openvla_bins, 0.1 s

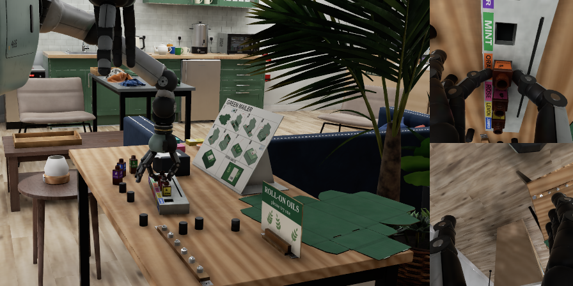R -165 -131 846, -4 97 22, -5 -22 97, 126, tips 0 -75 145, 23 74 147, 0 74 147, -23 74 147. L -174 109 1743, -6 97 24, 98 0 22, 24, tips 0 23 145, 23 -78 145, 0 -19 147, -23 -79 145. Base. Camera 566, 3 -97 -22

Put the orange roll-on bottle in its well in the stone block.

128 128 128 128 128 128 255 128 128 128 128 128 128 128 128 128 128 128 128 128 126 127 128 128 128 63 128 131 128 128 126 127 128 123 128 128 126 127 128 128 128
